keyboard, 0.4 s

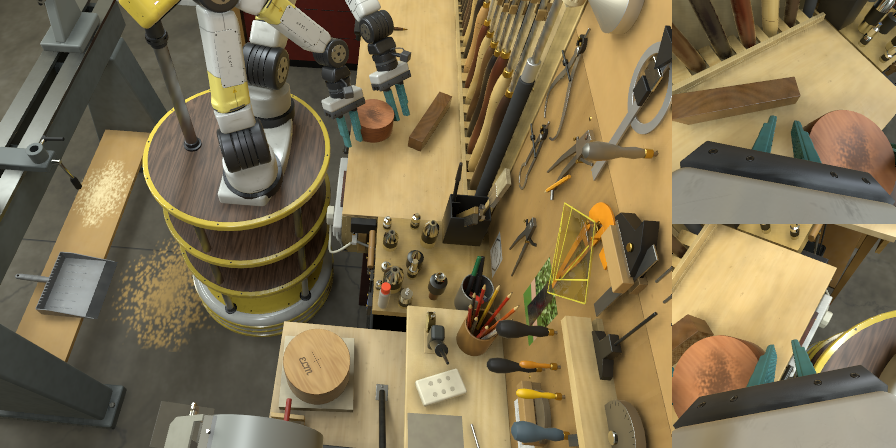R 52 1160 1035, 25 90 -36, -82 0 -57, 27. L 196 1156 1134, 32 83 -46, -82 0 -57, 27. Camera 1335, 0 84 54, 100 0 0

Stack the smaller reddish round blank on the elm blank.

R> a4 r13 s36 e1 z3 L> a2 r13 s40 e1 z3
